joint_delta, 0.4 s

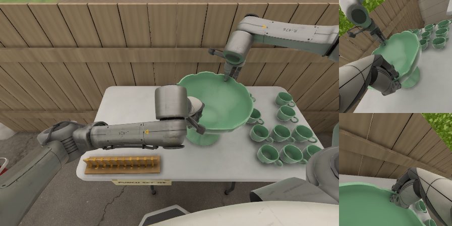R joints 61 77 -64 101 -128 82 -88, 621 -438 249, 1 0 -100, 64 -77 0, 0, tips 17 40 134, 25 56 135, 6 56 135, -12 53 132. L joints 56 10 -70 124 29 -92 56, 419 -184 250, 1 1 -100, -62 78 0, 1, tips 17 -41 134, 26 -58 135, 6 -59 136, -11 -61 131. Torso joints 774. Base. Head -15 52. Camera 131 -24 726, 59 -16 -79, -26 -97 0

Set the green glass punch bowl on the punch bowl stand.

R486495498501490485515500t501528487i497490495m500490495r501492496 L488501483494480509499499t500472487i497513494m499509495r500503499 B500500500 E501500
